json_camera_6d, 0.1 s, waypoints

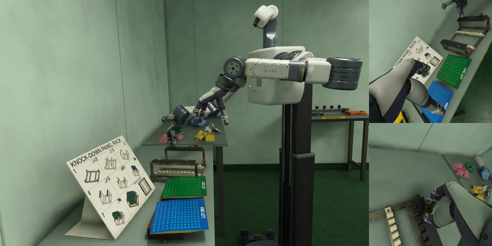R -71 126 1610, 4 99 16, -47 -12 87, 18, tips 15 28 124, 23 61 125, 6 62 125, -10 43 56, -22 41 51. L 104 -7 1007, 4 99 17, 81 6 -58, 96, tips 15 12 123, 21 -106 124, 4 -106 125, -13 -107 122, -28 -104 102. Base. Camera 1336, -5 -99 -16
{"right": {"position": [-0.071, 0.126, 1.610], "rotation": [-0.880, 0.114, -0.461, -0.474, -0.124, 0.872], "gripper": 0.018, "thumb": [0.015, 0.028, 0.124], "index": [0.023, 0.061, 0.125], "middle": [0.006, 0.062, 0.125], "ring": [-0.010, 0.043, 0.056], "little": [-0.022, 0.041, 0.051]}, "left": {"position": [0.104, -0.007, 1.007], "rotation": [0.586, -0.159, 0.795, 0.809, 0.063, -0.584], "gripper": 0.096, "thumb": [0.015, 0.012, 0.123], "index": [0.021, -0.106, 0.124], "middle": [0.004, -0.106, 0.125], "ring": [-0.013, -0.107, 0.122], "little": [-0.028, -0.104, 0.102]}, "base": [0.000, 0.000, 0.000]}

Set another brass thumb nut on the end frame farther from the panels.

{"right": {"position": [-0.069, 0.128, 1.610], "rotation": [-0.840, 0.123, -0.529, -0.541, -0.115, 0.833], "gripper": 0.003, "thumb": [0.016, 0.032, 0.123], "index": [0.023, 0.059, 0.124], "middle": [0.006, 0.060, 0.123], "ring": [-0.010, 0.043, 0.056], "little": [-0.021, 0.041, 0.051]}, "left": {"position": [0.104, -0.006, 1.007], "rotation": [0.586, -0.160, 0.795, 0.809, 0.063, -0.584], "gripper": 0.096, "thumb": [0.015, 0.012, 0.123], "index": [0.021, -0.106, 0.124], "middle": [0.004, -0.106, 0.125], "ring": [-0.013, -0.107, 0.122], "little": [-0.028, -0.104, 0.102]}, "base": [0.000, 0.000, 0.000]}
